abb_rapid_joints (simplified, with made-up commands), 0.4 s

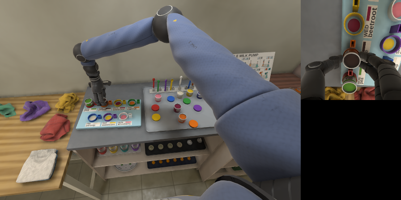R joints 97 3 -114 77 -69 12 -4, 829 130 62, 0 0 -100, -98 20 0, 41, tips 0 -32 177, 15 31 178, -15 32 178. Torso joints 764. Base. Head -15 46. Camera 137 -23 720, 67 -18 -72, -26 -97 0
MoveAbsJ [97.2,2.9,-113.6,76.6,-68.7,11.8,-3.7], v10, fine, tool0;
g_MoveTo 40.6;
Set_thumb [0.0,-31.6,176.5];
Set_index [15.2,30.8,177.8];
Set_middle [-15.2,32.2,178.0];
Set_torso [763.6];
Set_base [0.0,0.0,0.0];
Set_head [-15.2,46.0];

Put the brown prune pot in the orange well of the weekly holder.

MoveAbsJ [97.3,3.0,-113.5,76.7,-68.7,11.9,-3.7], v10, fine, tool0;
g_MoveTo 45.9;
Set_thumb [0.0,-35.0,176.7];
Set_index [15.2,33.9,177.9];
Set_middle [-15.2,35.3,178.1];
